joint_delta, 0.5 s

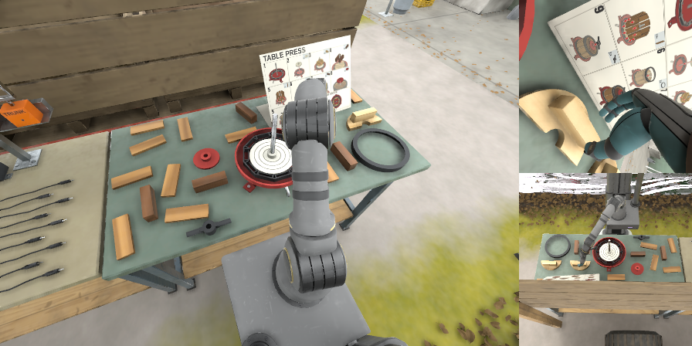R joints 10 40 -24 81 6 26 -35, 548 -305 94, -20 -47 -86, 98 -10 -17, 42, tips 13 12 105, 20 67 106, 6 66 105. Torso joints 492. Base. Camera 8 134 654, 54 -20 -82, -34 -94 0

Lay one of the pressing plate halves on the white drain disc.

R504517506507503477501499t500500500i500500500m500500500
